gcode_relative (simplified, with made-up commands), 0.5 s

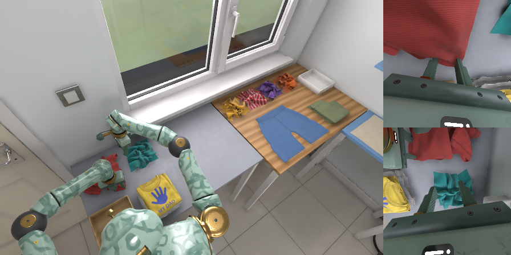R 669 -97 150, -2 9 -100, 100 9 -1, 48. L 559 2 16, -3 -10 -99, -23 -97 11, 36. Base. Camera 47 -44 1049, 49 -37 -79, -55 -83 5

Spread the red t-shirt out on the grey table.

T2 G91 G1 X-0.3 Y-2.3 Z-2.0 A0.0 B-0.1 C0.0 S27.0
